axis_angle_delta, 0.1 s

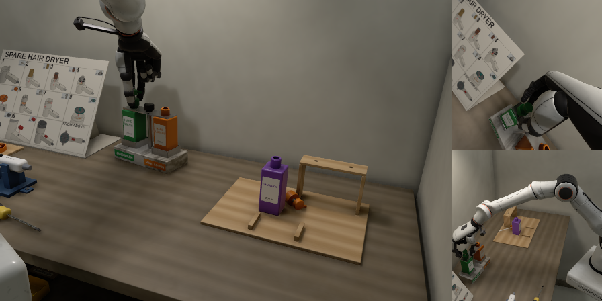R 682 427 1008, 0 -1 -100, 72 69 -1, 39, tips 21 36 177, 34 96 178, 9 97 178, -14 57 93, -30 56 84. Base. Camera 61 -552 1306, 67 65 -37, 71 -71 4

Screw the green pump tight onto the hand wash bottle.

position: 0.1 0.0 0.0; rotation: 0.03 0.03 1.00 11.5; gripper: 3.9; thumb: 0.0 0.1 0.0; index: 0.0 0.0 0.0; middle: 0.0 -0.1 0.0; ring: 0.0 0.0 0.1; little: 0.0 0.0 0.1
base: 0.0 0.0 0.0
